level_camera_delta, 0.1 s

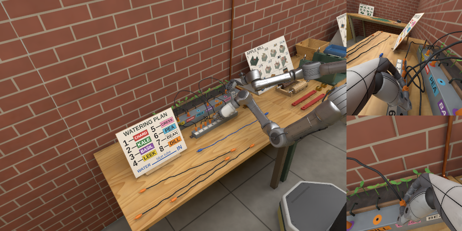R 288 885 1408, -68 70 -20, -19 10 98, 1, tips 18 39 122, 19 63 123, 7 49 68, -11 46 60. L 173 927 1191, -52 71 48, 63 -6 77, 2, tips 18 -37 122, 19 -62 123, 7 -49 67, -11 -47 59. Base. Camera 1003, -7 60 80, 99 12 0

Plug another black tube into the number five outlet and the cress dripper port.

R497505500503500507499t504522490i504480489m500500500r500501500 L498503500503500507498t499491497i502510495m500500501r500500501 B500500500
